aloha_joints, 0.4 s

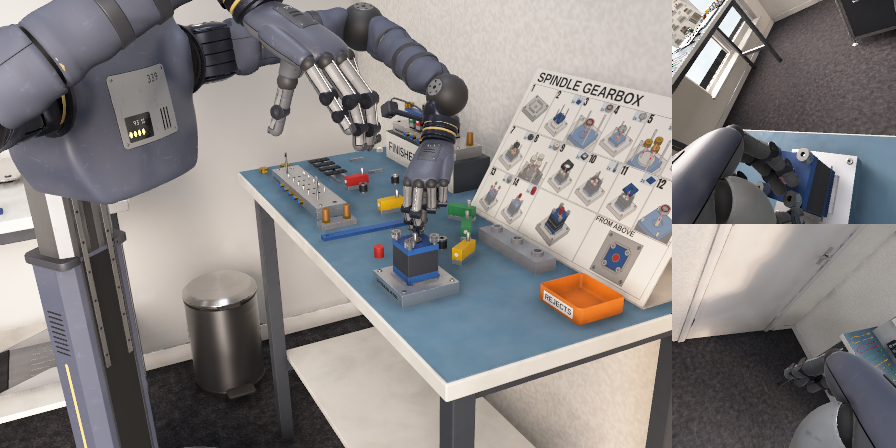R joints 100 43 -68 103 -108 97 -126, 559 -183 384, 0 0 -100, 100 0 0, 96, tips 15 -12 123, 21 106 124, 4 106 125, -13 107 122, -28 104 102. L joints 96 59 -112 97 126 -52 -65, 494 229 113, 0 0 -100, -7 100 0, 17, tips 15 -30 125, 24 -63 125, 7 -63 125, -10 -40 66, -22 -39 59. Torso joints 745. Base. Camera 939 -806 575, -47 80 -38, 87 49 -5
[1.683, 1.031, -1.960, 1.700, 2.199, -0.909, -1.133, 0.18, 0.015, -0.030, 0.125, 0.024, -0.063, 0.125, 0.007, -0.063, 0.125, -0.010, -0.040, 0.066, -0.022, -0.039, 0.059, 1.743, 0.756, -1.180, 1.792, -1.892, 1.692, -2.192, 1.00, 0.015, -0.012, 0.123, 0.021, 0.106, 0.124, 0.004, 0.106, 0.125, -0.013, 0.107, 0.122, -0.028, 0.104, 0.102, 0.745, 0.000, 0.000, 0.000]

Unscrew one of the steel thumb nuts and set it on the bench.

[1.615, 0.770, -1.889, 1.379, 2.296, -1.464, -1.889, 0.18, 0.015, -0.030, 0.125, 0.024, -0.063, 0.126, 0.007, -0.063, 0.125, -0.010, -0.041, 0.065, -0.021, -0.039, 0.059, 1.742, 0.757, -1.180, 1.794, -1.891, 1.692, -2.191, 1.00, 0.015, -0.012, 0.123, 0.021, 0.106, 0.124, 0.004, 0.106, 0.125, -0.013, 0.107, 0.122, -0.028, 0.104, 0.102, 0.745, 0.000, 0.000, 0.000]
